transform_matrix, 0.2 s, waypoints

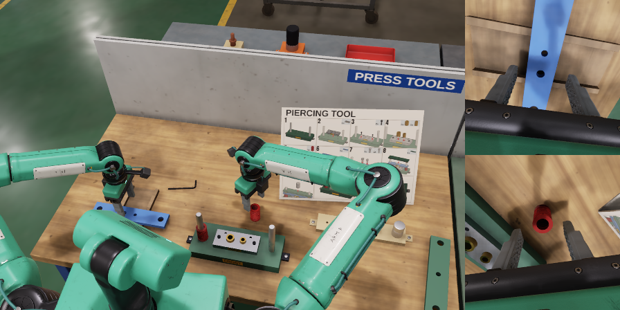R 574 -163 88, 0 0 -100, 83 -56 1, 56. L 535 231 81, 0 -1 -100, -99 12 0, 67. Base. Camera -319 -281 1231, 68 13 -72, 13 -99 -6
right matrix: 0.555 0.832 0.005 0.574 0.832 -0.555 -0.005 -0.163 -0.001 0.006 -1.000 0.088; gripper: 0.056
left matrix: -0.118 -0.993 0.000 0.535 -0.993 0.118 -0.006 0.231 0.006 -0.001 -1.000 0.081; gripper: 0.067
base: 0.000 0.000 0.000

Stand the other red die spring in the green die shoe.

right matrix: 0.560 0.829 0.002 0.574 0.828 -0.560 -0.009 -0.164 -0.006 0.007 -1.000 0.087
left matrix: -0.118 -0.993 0.001 0.536 -0.993 0.118 -0.001 0.232 0.001 -0.001 -1.000 0.072
